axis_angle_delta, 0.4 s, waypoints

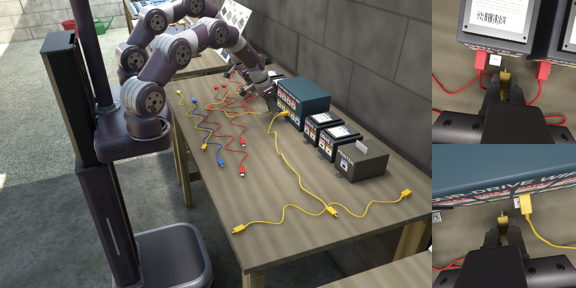R 586 48 50, 36 0 -93, 1 -100 1, 16. L 585 276 51, 37 1 -93, 0 -100 -1, 16. Base. Camera 29 -1123 732, 21 81 -55, 96 -29 -6

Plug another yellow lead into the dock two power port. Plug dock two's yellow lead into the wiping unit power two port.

right position: 1.1 0.1 0.0; rotation: 0.66 -0.08 0.75 0.6; gripper: 0.0
left position: 1.0 0.0 -0.1; rotation: -0.01 -0.01 1.00 0.1; gripper: 0.0
base: 0.0 0.0 0.0
